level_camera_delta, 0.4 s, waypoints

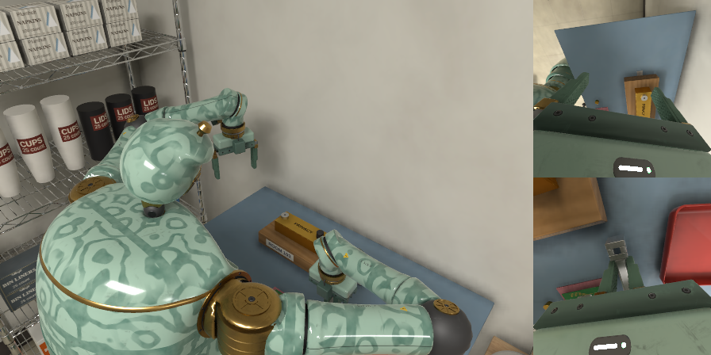R 160 829 667, 8 99 9, 74 0 -67, 17. L -100 623 998, 0 100 1, 88 -1 47, 110. Base. Camera 1714, -1 55 84, 100 1 0

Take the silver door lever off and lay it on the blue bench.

R500519500500500500483 L500500500 B500500500
